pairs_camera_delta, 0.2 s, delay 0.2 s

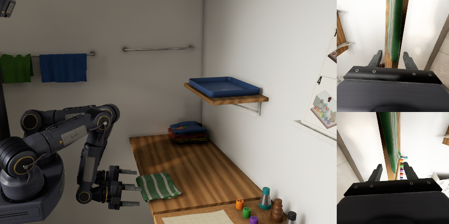R -133 367 1355, 97 11 21, 16 -96 -23, 60. L -169 325 1504, 97 11 21, -16 96 23, 59. Base. Camera 729, -1 -96 -27

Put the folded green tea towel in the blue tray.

R: position x=+27 y=+4 z=+7 rotation rx=+0.4 ry=+0.0 rz=+0.0 grip=-9 | L: position x=+26 y=+5 z=+7 rotation rx=+0.0 ry=+0.0 rz=+0.1 grip=-8 | base forward=+0 left=+0 turn_left=+0.0
